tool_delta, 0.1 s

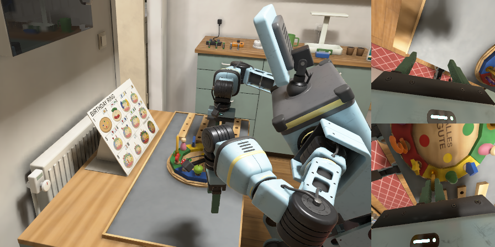R 167 658 1211, 0 100 0, -98 0 20, 10. L 102 631 754, 0 100 -1, -5 1 100, 80. Base. Camera 781, 1 45 89, 100 -3 0

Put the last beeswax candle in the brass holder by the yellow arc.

R500500504500500500490 L500500500 B500500500
